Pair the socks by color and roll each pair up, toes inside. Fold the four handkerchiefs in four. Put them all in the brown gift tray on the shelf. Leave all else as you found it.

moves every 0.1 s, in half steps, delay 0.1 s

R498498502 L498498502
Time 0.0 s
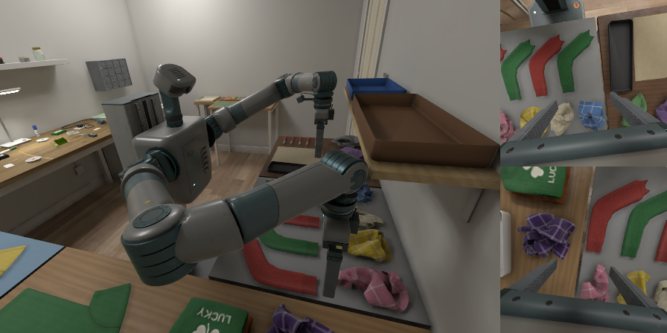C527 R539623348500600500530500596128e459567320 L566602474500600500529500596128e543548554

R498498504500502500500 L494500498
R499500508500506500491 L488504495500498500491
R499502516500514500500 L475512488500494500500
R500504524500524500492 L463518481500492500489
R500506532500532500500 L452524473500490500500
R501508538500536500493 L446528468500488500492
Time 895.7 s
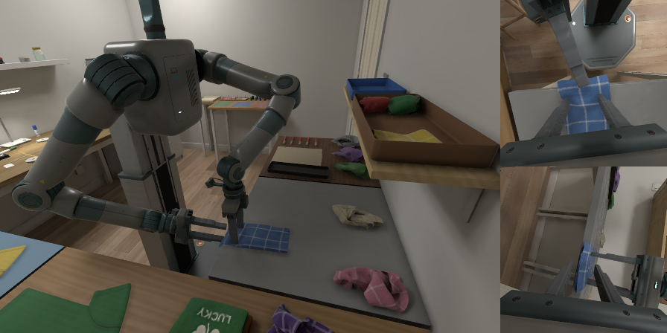C527 R470654417597526496526403499045e335592407 L481653413500600500523500597070e530540464

R510496501
R504496500500500500489
R500496500
R500496502500500500489
R500494502
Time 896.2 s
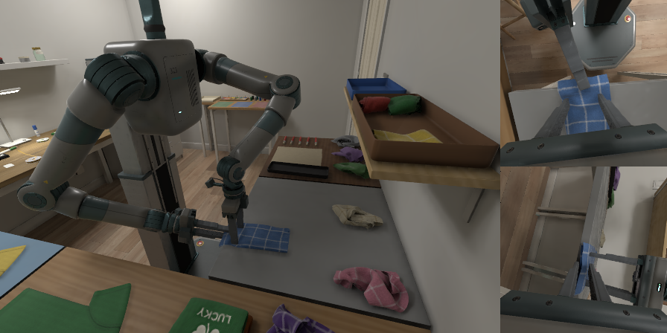C527 R472654417597526496526403498013e335592408 L481653413500600500523500597070e530540464

R500494502
hold
hold
hold
R498498502498500500496
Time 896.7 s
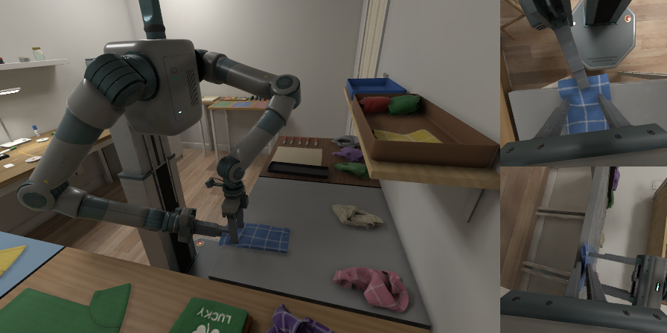C527 R472653417597526497526403498012e335592408 L481653413500600500523500597070e530540464

hold
hold
R500498502
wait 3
R498498502500500500495
hold
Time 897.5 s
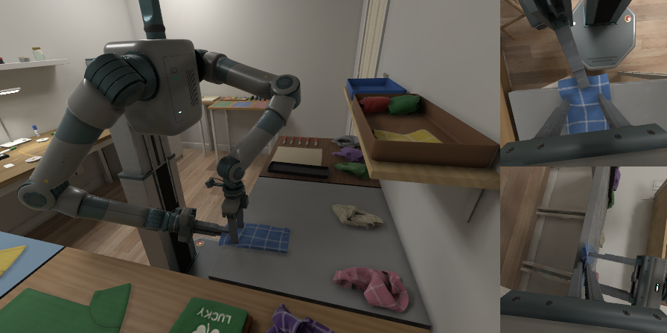C527 R472653417597526496526403499007e335592409 L481653413500600500523500597070e530540464

hold
hold
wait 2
L498492504e502506506
L500480506e509504513
L507460514e523508534
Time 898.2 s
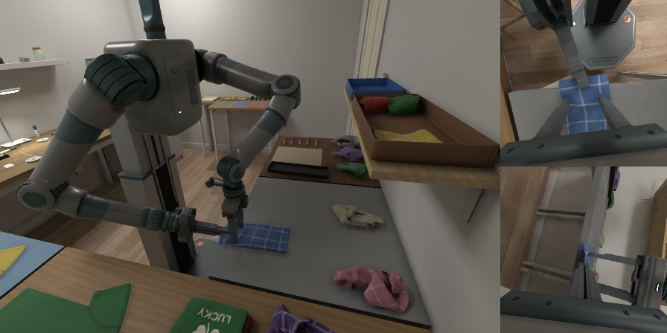C527 R472653417597526496526403499002e335592409 L480653413500600500523500597070e530540464

L516444523e534510552
L527440540e543498563
L538444555
L545448565
L547452569
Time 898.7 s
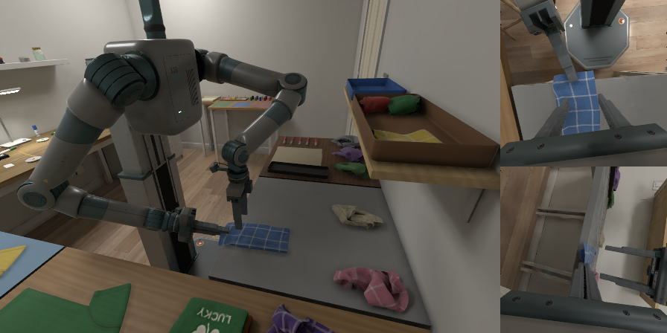C527 R472653417597526496526403499002e335592408 L487640422500600500523500597070e540538478

R502494502500498500500 L549456573
R504484500500494502500 L551458573
R508470499500486504500 L555464572
R510458497500480504500 L559470570
R516452495500476506500 L563476570
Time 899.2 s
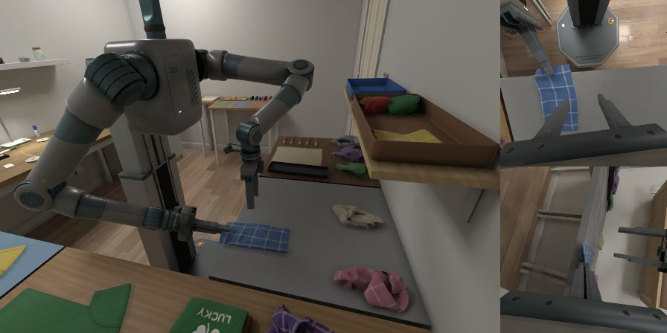C527 R473649416596528503528404501002e334590404 L499632437500600500523500597070e549529496

R522450494498474506500 L565482570500500500503e526460584
R528450494499472508500 L565484568e522462585
R532454494497470508500 L561486562
R536456493497472510500 L548488549
R537462491497474512500 L532494534
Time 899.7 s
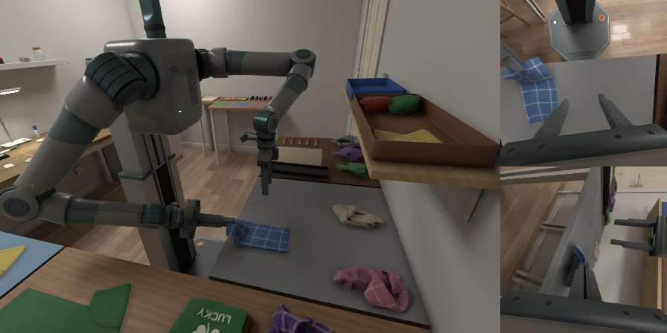C527 R480639415591534523533406508002e338590390 L513628451499600499523501597073e553521514

R541466489497480516500 L515496519
R543474489495484518500
R547478489493488519500
R549482488491490521500
R549486486491494521500
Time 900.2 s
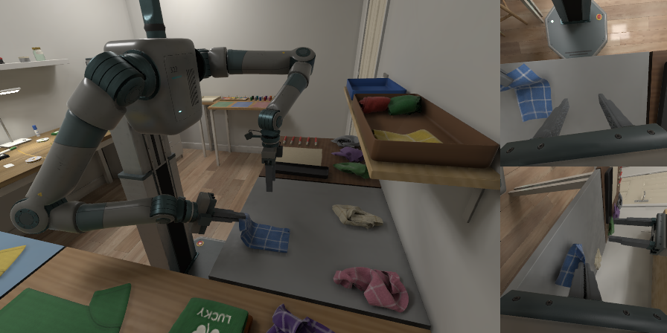C527 R490633412582547532544412517002e349599387 L515628453500600500523500597073e554520517

R549490486492498523500
R547496489492504525500
R545504489490510527500e601566533
R545508489490514529500e605564543
R543512489490518529500e611558542
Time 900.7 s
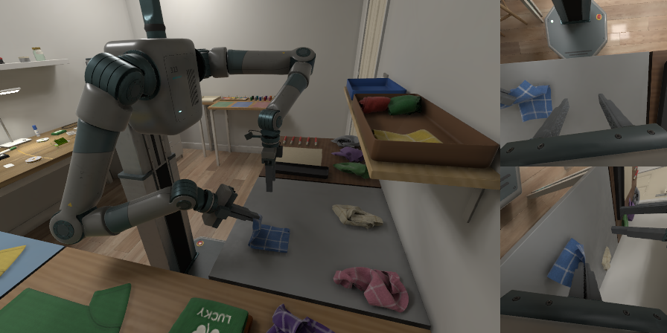C527 R501633409573563526560423520002e370613391 L515628453500600500523500597073e554521517

R543512489492518529500e613548536
R539514491492518527500
R531512492494516525500
R526510498495514520500e580514474
R520508499497514518500e572486381
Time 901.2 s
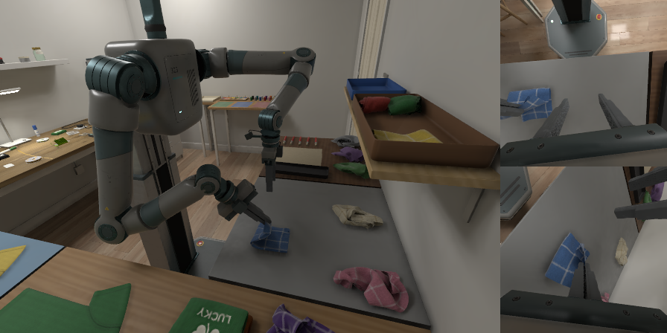C527 R509636407562578513576437515002e391621397 L515628453500600500523500597073e554521517

R518510501497512516500e582452298
R511516491499514518500e586438299
R509522489499516520500e581456374
R509522491502518522500e577482452
R516522497500520524500e578502500
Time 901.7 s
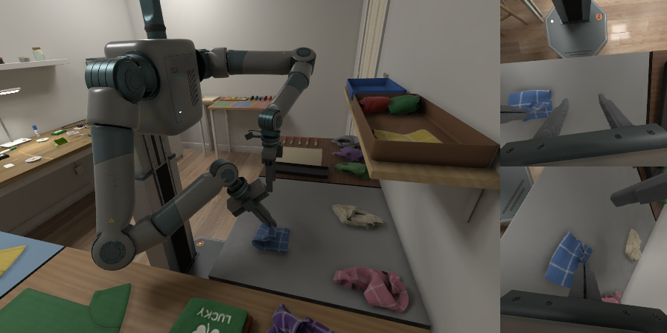C527 R513640405551586505586449506002e408613366 L515628453500600500523500597073e554521517

R518520499498520526500e585502508 L498498504
R518522499498520526500e588496502
R516522497500520526500e586488492
R512524497502520528500e581484488
R510524497504518528500e577480486
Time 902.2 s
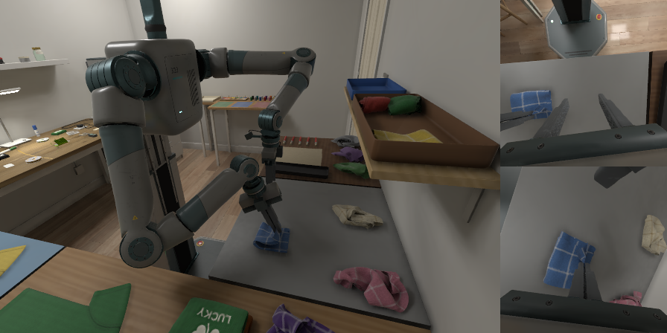C527 R517645405533594498594467492002e426612366 L515628453500600500523500597073e554521517

R508524499504518528500e575478487
R506522500504516528500e569476487
R506520500504516526500e563476487
R504516500503512520500e551478488
R502510500503508514500e535484489
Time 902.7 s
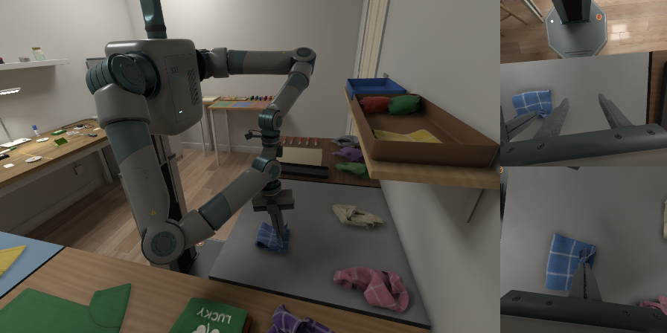C527 R519651404513599498597487479002e440607363 L515628453500600500523500597073e554520517

R500504500501504508500e522490492
hold
hold
hold
R502500500500500500510e506494496
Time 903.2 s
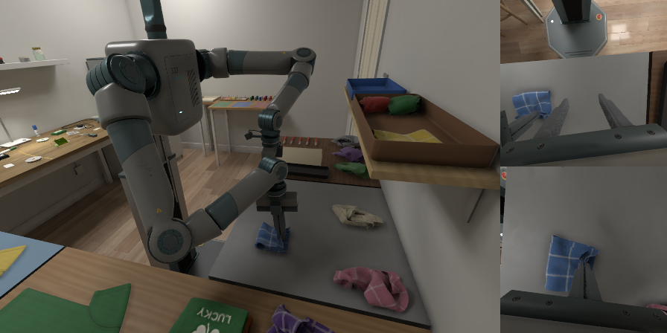C527 R519651404510599498597490478002e443606362 L515628453500600500523500597073e554521517

R504500500500500500514e509488489
R508498499e515484485
R510496499500500500511e519482483
R514494497e521482482
R514494497500500500508e521482482
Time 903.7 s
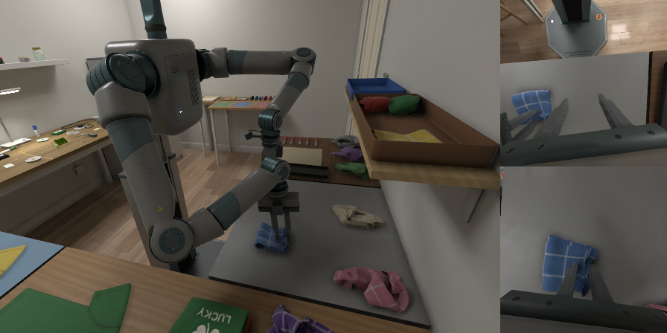C527 R521651404510600498597490478027e446602359 L515628453500600500523500597073e554521517

R516494497e523482484
R516492497e523480484
R518490497e525478484
R516486497e525476484
R512478497e526470478
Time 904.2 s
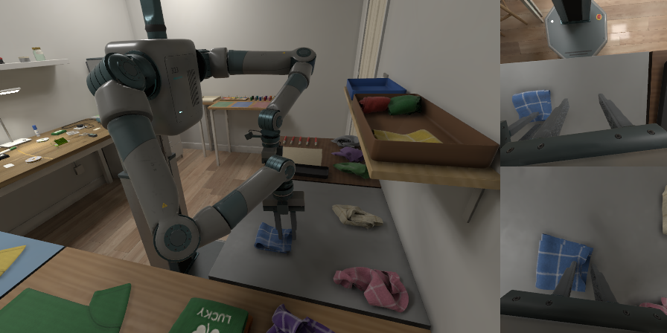C527 R525650403510600498597490478035e451598356 L515628453500600500523500597073e554520517

R508466499e528462470
R502454500e531456464
R496448502e529454464
R494454500e524460468
R494466502e518468477
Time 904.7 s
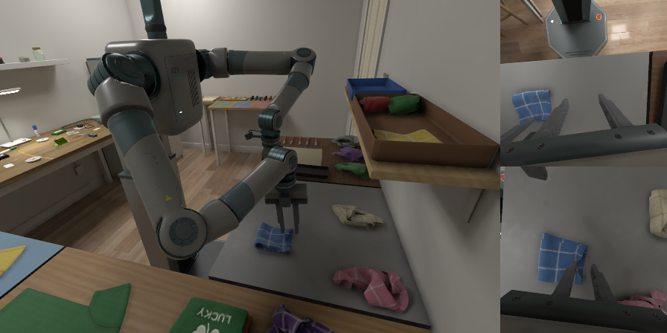C527 R526641402510599498597490478035e456589349 L515628453500600500523500597073e554520517

R496480502e511480487
hold
hold
hold
R496498502502498498500 L500500500
R490494503506492494492 L500500498
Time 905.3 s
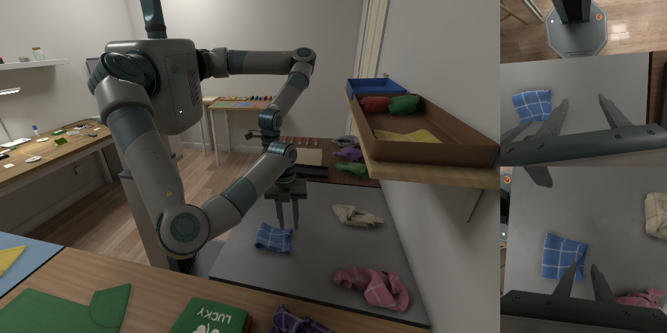C527 R525639403510599498597490478035e458586347 L515628453500600500523500597073e554520517

R482490503509484489500 L501502492
R474486504513478485486 L503502488
R470484504517474481500 L503504486
R468482506521470480493 L505504486500500498500
R466482506521470478500 L505504484
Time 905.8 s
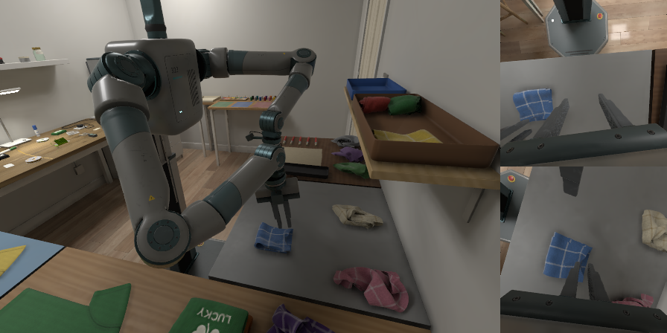C527 R520636403521597511598480492012e446585338 L516629450500600500523500597073e553521515

R466482506521470478497 L507504483
R465482509521470478500 L507504483500502500500
R463484509520470476503 L505504486
R461486511520470474500 L505504486
R459486511518472473506 L505504486
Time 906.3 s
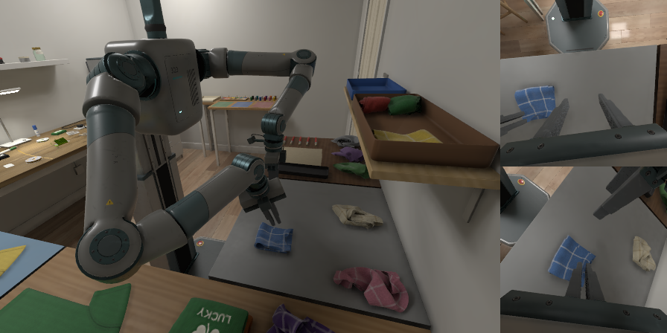C527 R513633405532589532592463510009e427579328 L517630446500600500524500597073e553522512

R457488513518474473500 L505506486
R455488513518474473510 L505506486
R453490513520476470500 L505506486
R451492514520480469503 L505504484
R447496514518484465500 L502506478
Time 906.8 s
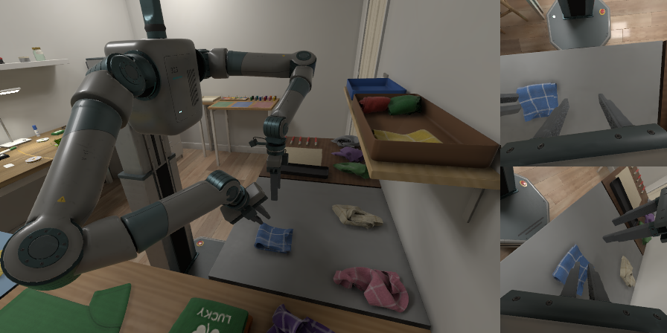C527 R503631407542575551579442520022e408570321 L519632443500600500524500597073e552524509

R445500514518486465504 L500508470
R443504516515490463500 L495514458
R443508514515496463505 L490518447
R443512516514504465500 L488518441500502498500
R445514516514508467503 L486518443
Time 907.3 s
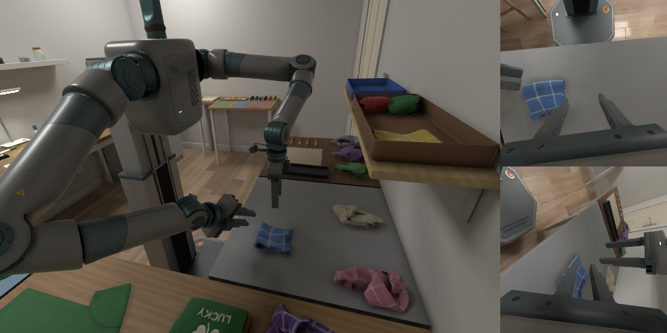C527 R491632409557555561559421516031e390563320 L518635433500600500524500597073e550527500

R449516516510512471500 L488516449
R457516515506514475500 L489516455e483514453
R463516513505518480500 L491514457
R465518513503520482503 L489514455
R461524511503526480500 L488516449
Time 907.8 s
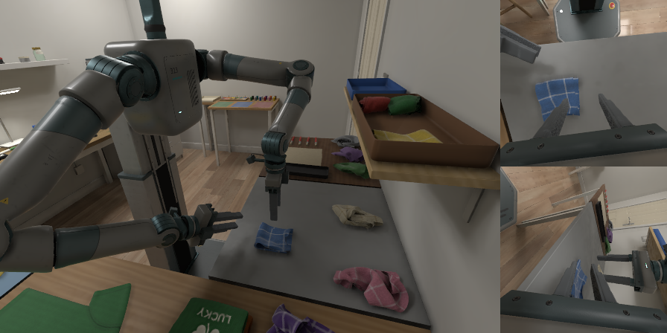C527 R481636412573539557544410506037e370571331 L516639421501600501525499597073e546531489

R459528511501532480503 L486518441
R455532511499536482500e378552643 L485520437
R457534511495540484503e388544650 L486520439
R459536511493540486500e401538657 L488522445
R461536509489540491500e412532665 L491522457
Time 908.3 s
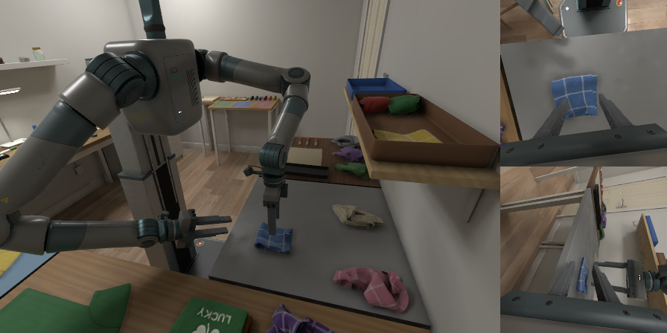C527 R472643414589528535531405497043e345582361 L513644408501600501525499597073e540537478

R463538509487540493500e424524668 L492524473
R463536511486540495504e439518663 L497522486
R465536511486540497500e455514654 L498522496
R469530508486534497500 L500524500
R476522506490526499500 L500522502
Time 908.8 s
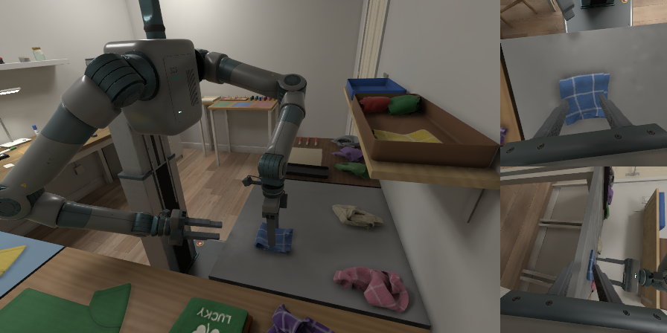C527 R464652416596526504526404498047e331586395 L512649404500600500525500597073e536541474

R484514505494518498500 L500520502
L498514502
L498508502
hold
L500500502500500500497
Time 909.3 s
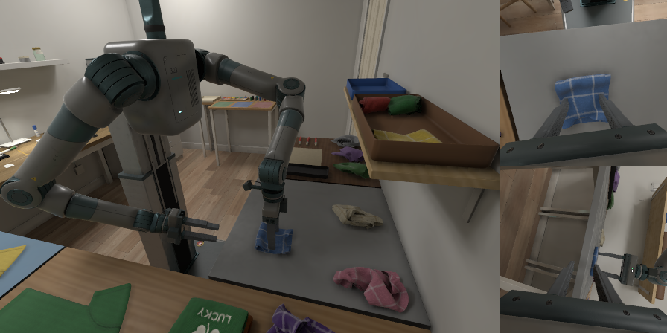C527 R462654416597526496526403499047e330586403 L512653404501600500525500597073e536544474

hold
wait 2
L498498500
hold
hold
L498498502500500500503
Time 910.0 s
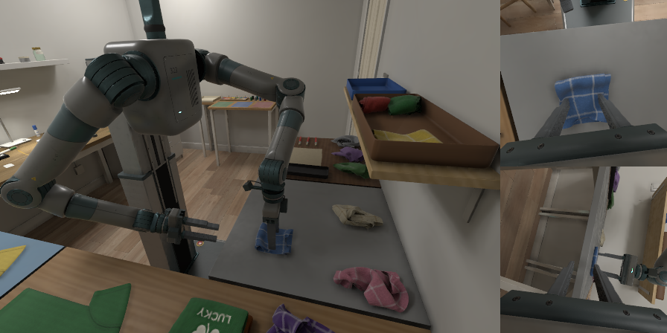C527 R462653416597526496526403499047e330586403 L512653404501600501525499597070e535544474

hold
L498498502498500500497
hold
L500498502
hold
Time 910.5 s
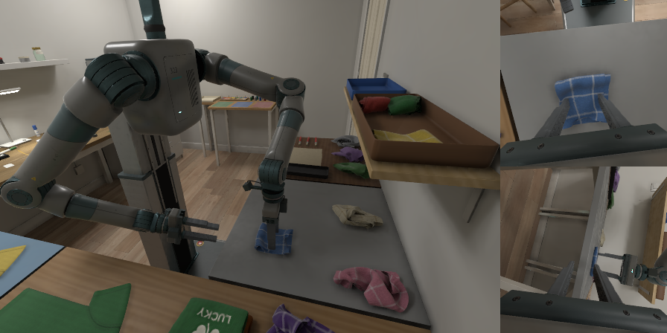C527 R462653416597526496526403499047e330586403 L512653404500600500525500597070e536544474

L500500502
hold
L498504502500500500503
L498504502
L498506502
L500506502500500500497
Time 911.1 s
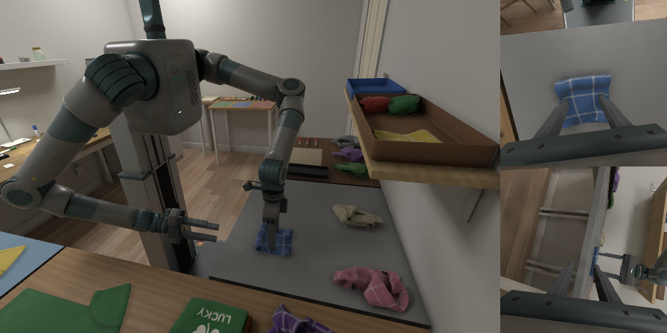C527 R462653416597526496526403499047e330586403 L512653404500600500525500597073e535544474

hold
hold
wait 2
L498504504500498500500
L498504504500494500500
L496504504498488500500
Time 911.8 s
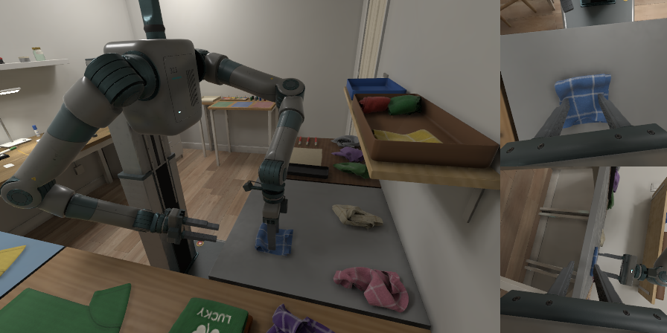C527 R462654416597526496526403499047e330586403 L512653404500600501524499597070e535544474

L494502504498482500503
L492502505500472500500
L490504505500466500500
L488504505500460500497
L488502507498458500500
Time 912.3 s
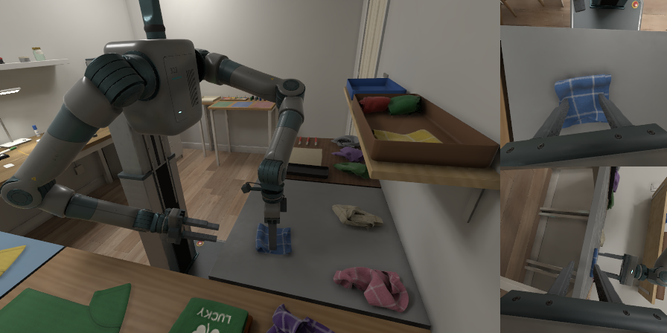C527 R462653416597526496526403499047e330586403 L511653404500600501507499600073e535545474

L488504507498458500500
L488504507498458500500
L488504505500458500500
L486504505500456500500
L488504505498456500500
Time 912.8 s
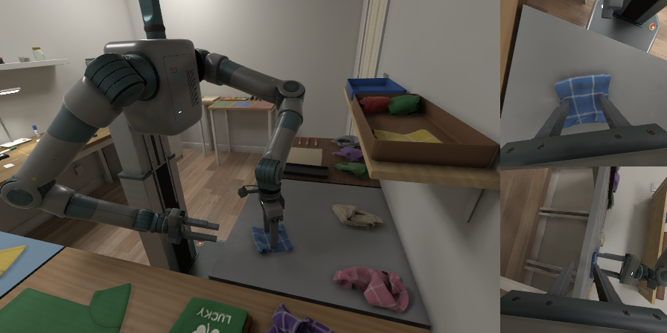C527 R462653416597526496526403499047e330586403 L509653405500600501475500597070e535547475

L488504507498458500503
L490504507498458500500
L488504507498458500500
L486504505498456500497
L486504505498458500500
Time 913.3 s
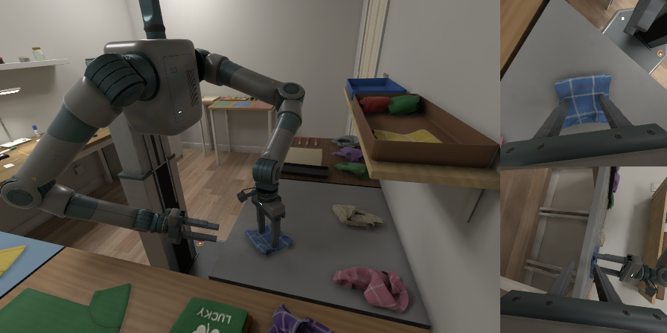C527 R462653416597526496526403499047e330586403 L507653405500600500446500584071e535549477

L486504503498458500500
L488504505500458500500
L488504505500456500500
L488504505498456500500
L488504505498458500503
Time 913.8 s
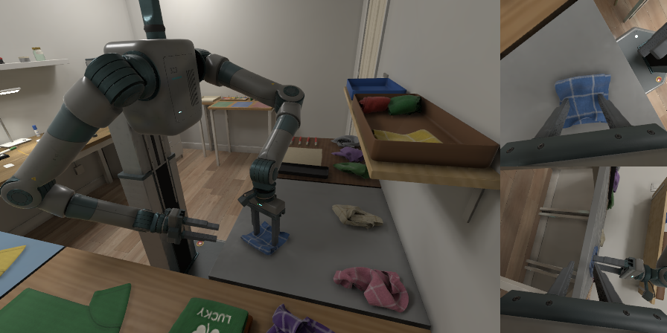C527 R462653416597526496526403499047e330586403 L505653406500600500422499562070e535551478

L488504507498458498500
L486504507500458498500
L486504507500458500497
L488504505500458500500
L490504505500456500500
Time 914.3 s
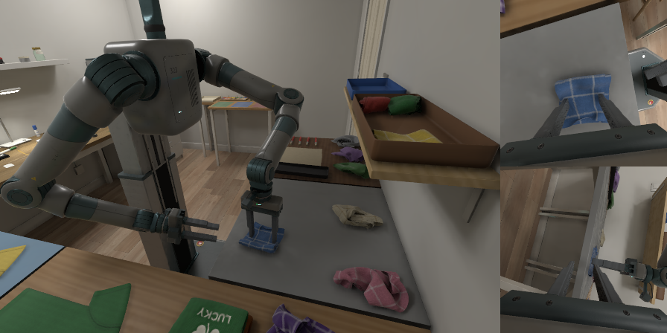C527 R462653416597526496526403499047e330586403 L502653407499600500406499535069e535554479

L490504505500462498500
L492504505500476498500
hold
L496504502498496500503
L498504502
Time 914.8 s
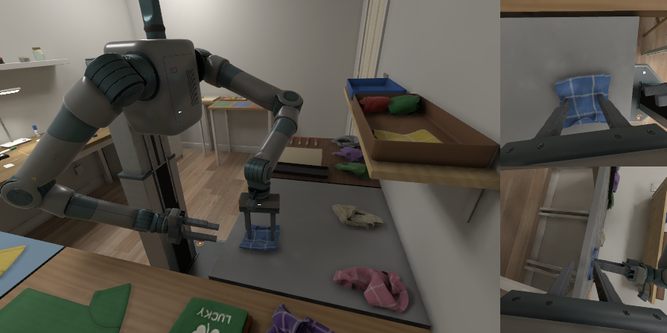C527 R462653416597526496526403499047e330586403 L501653407500600500401500516069e534556479

hold
L498504504500500498500
hold
hold
hold
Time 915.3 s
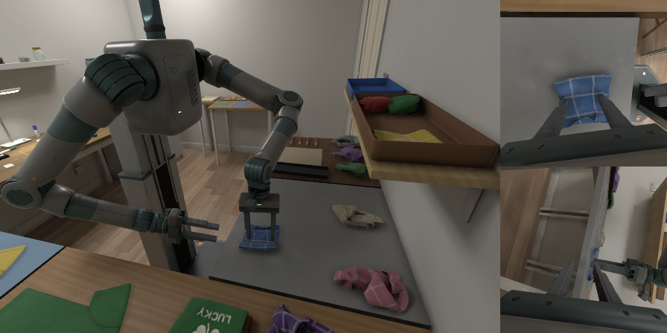C527 R462653416597526496526403499047e330586403 L501653407500600500401500515072e534556480

L496504504500488498500
L492504505502474498500
L490504505502464498500
L488504505500460498500
L488504505500458498500
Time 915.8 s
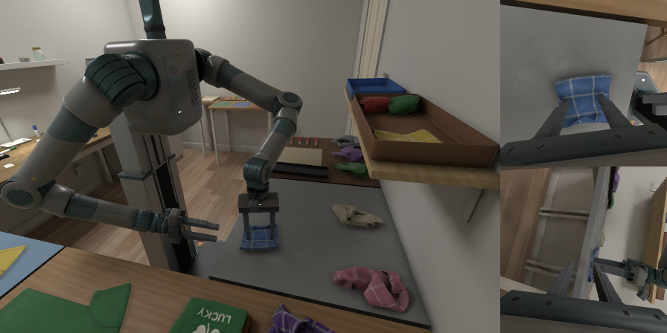C527 R462653416597526496526403499047e330586403 L500653407500600500400500497072e534558480

L486504505500458498500
L486504505500458498500
L486504505500458498500
L486504505500456498500
L484504507500456498500
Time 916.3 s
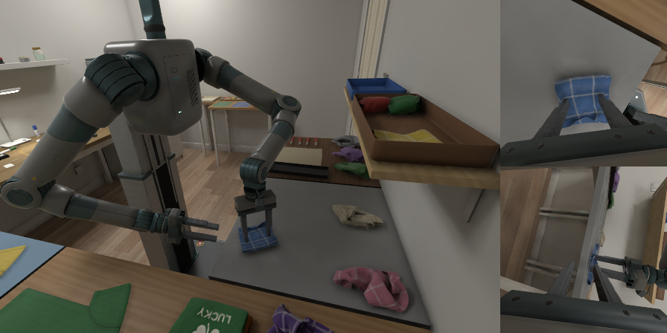C527 R462653416597526496526403499047e330586403 L497653408500600500406500466072e533561481

L484504507500458498500
L484504507500458498500
L484504507500458498500
L484504507500458498500
L484504507500458498500
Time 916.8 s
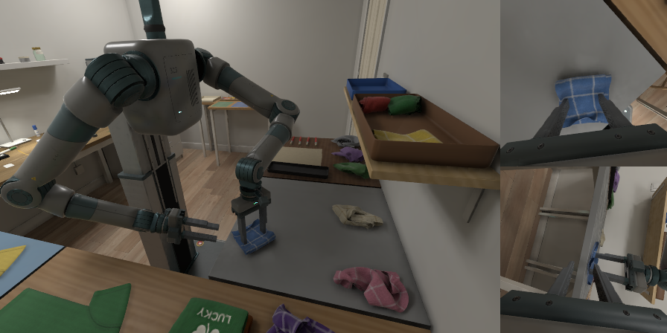C527 R462653416597526496526403499047e330586403 L494653409500600500421500438072e531565483

L484504507500458500500
L484504507500456500500
L486504505500456500500
L484504507502458498500
L482504507502460498500
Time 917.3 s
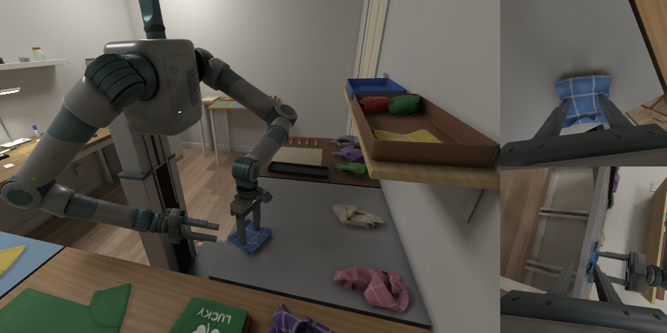C527 R462653416597526496526403499047e330586403 L491653410500600500445500416072e529570484

L477504510502464498500
L471504510500466500500
L463504513500470500500
L459504515502474500500
L457504515502480500500
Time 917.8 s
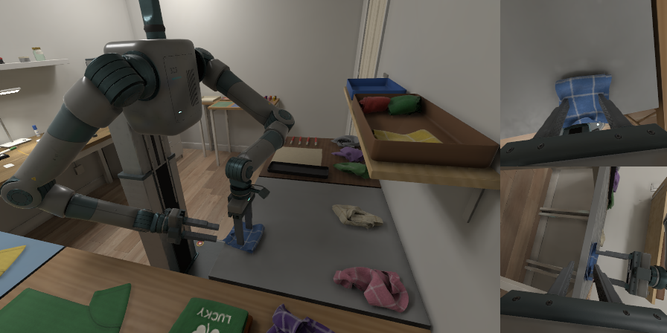C527 R462653416597526496526403499047e330586403 L485653411500600500467500405072e526575485

L461504513502482500500
L469504512502486500500
L477504510502490500500
hold
hold
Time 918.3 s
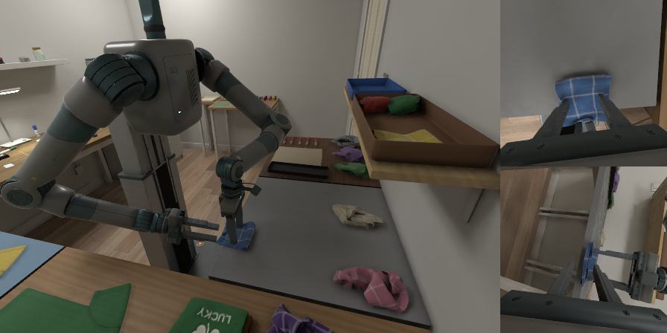C527 R462653416597526496526403499047e330586403 L479653413500600500477500403072e524578485

hold
hold
hold
R500500500500500500504
R500500500500500500509
R502500498
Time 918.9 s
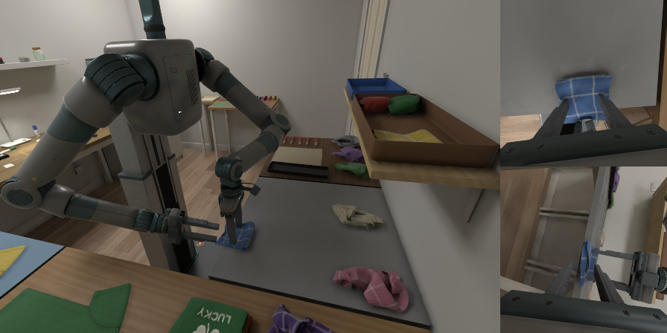C527 R462654416597526496526403499056e330586403 L479653413500600500477500403072e524578485

R504500498
R510500497
R516500499
R524500500
R528500500498498500503
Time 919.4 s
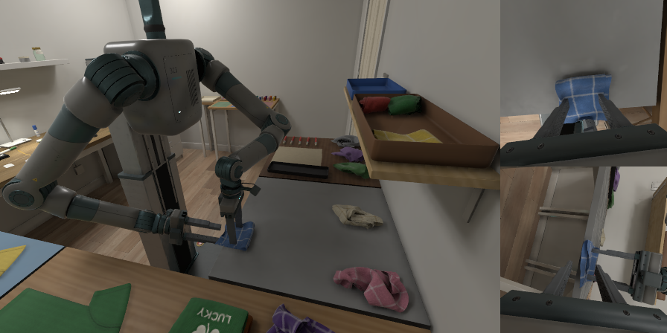C527 R465654415597526496526403499056e332588404 L479653413500600500477500403072e524578485

R528498500
R528498500500500500492
R524498500
R518498501
hold
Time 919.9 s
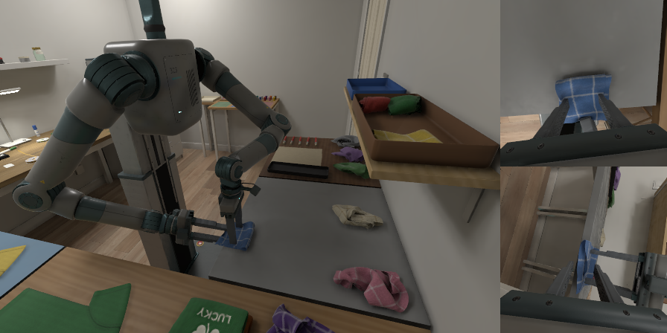C527 R471654415597526496526403499050e335591406 L479653413500600500477500403072e524578485

hold
hold
R500498502498500500486
hold
hold
hold
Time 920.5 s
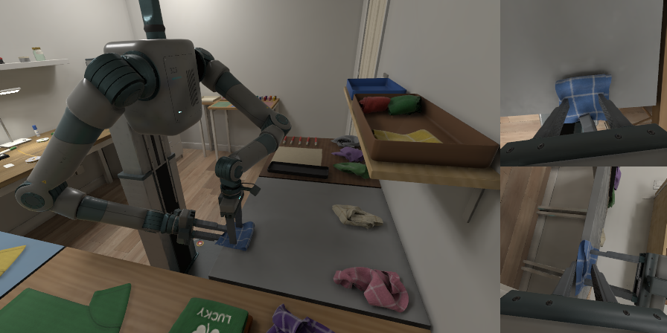C527 R471654415597526496526403499036e335592407 L479653413500600500477500403072e524578485

R498498502500500500487
R500498502
R500498502500500500489
R500496502
R500496502500500500496
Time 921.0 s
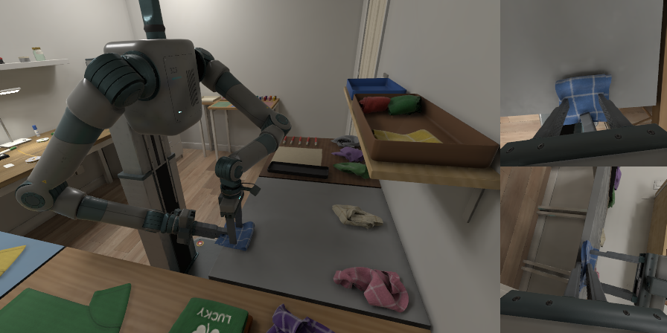C527 R472654415596526496526403499012e335592407 L479653413500600500477500403072e524578485

hold
hold
R498498500
hold
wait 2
R500498502500500500495
